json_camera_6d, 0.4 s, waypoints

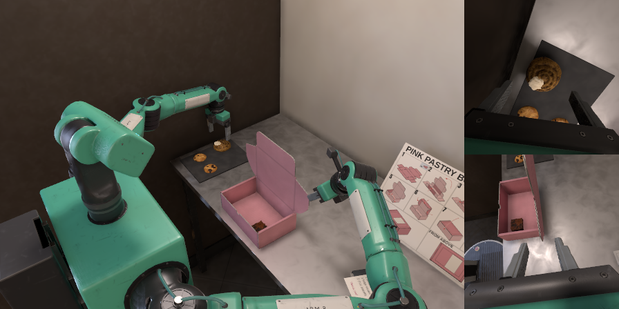R 263 120 1205, -30 30 90, 83 -38 40, 45. L -57 -96 1771, 6 79 61, 72 38 -57, 97. Base. Camera 1083, -7 -79 -61
{"right": {"position": [0.263, 0.120, 1.205], "rotation": [-0.463, -0.876, 0.137, 0.833, -0.378, 0.404], "gripper": 0.045}, "left": {"position": [-0.057, -0.096, 1.771], "rotation": [0.687, -0.475, 0.549, 0.724, 0.383, -0.574], "gripper": 0.097}, "base": [0.000, 0.000, 0.000]}

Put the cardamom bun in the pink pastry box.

{"right": {"position": [0.264, 0.120, 1.205], "rotation": [-0.463, -0.876, 0.137, 0.833, -0.377, 0.404], "gripper": 0.045}, "left": {"position": [-0.050, -0.066, 1.794], "rotation": [0.687, -0.476, 0.549, 0.724, 0.384, -0.573], "gripper": 0.097}, "base": [0.000, 0.000, 0.000]}
